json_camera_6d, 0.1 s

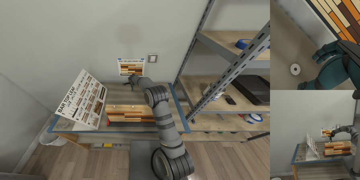R -24 -30 875, 1 69 72, 1 -72 69, 54, tips 13 6 105, 17 73 105, 3 73 106. Base. Head 0 47. Camera 713, 0 -68 -73
{"arm": {"position": [-0.024, -0.030, 0.875], "rotation": [-1.000, 0.000, 0.007, 0.005, -0.723, 0.691], "gripper": 0.054, "thumb": [0.013, 0.006, 0.105], "index": [0.017, 0.073, 0.105], "middle": [0.003, 0.073, 0.106]}, "base": [0.000, 0.000, 0.000], "head": [0.000, 0.819]}

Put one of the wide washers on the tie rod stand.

{"arm": {"position": [-0.027, -0.016, 0.921], "rotation": [-1.000, -0.003, 0.001, 0.003, -0.729, 0.685], "gripper": 0.054, "thumb": [0.013, 0.006, 0.105], "index": [0.017, 0.073, 0.105], "middle": [0.003, 0.073, 0.106]}, "base": [0.000, 0.000, 0.000], "head": [0.000, 0.819]}
